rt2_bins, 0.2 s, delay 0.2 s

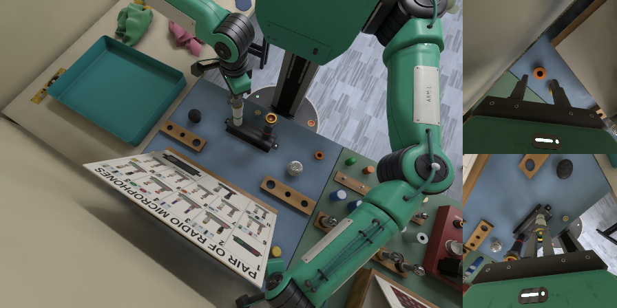R 427 -60 208, 1 -1 -100, -56 -83 0, 11. L 800 289 57, 0 -5 -100, -78 -63 3, 50. Base. Camera 735 149 745, -26 -21 -94, -54 84 -4

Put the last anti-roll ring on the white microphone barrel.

0 128 128 128 128 128 128 220 128 128 127 128 129 126 140 128 128 128
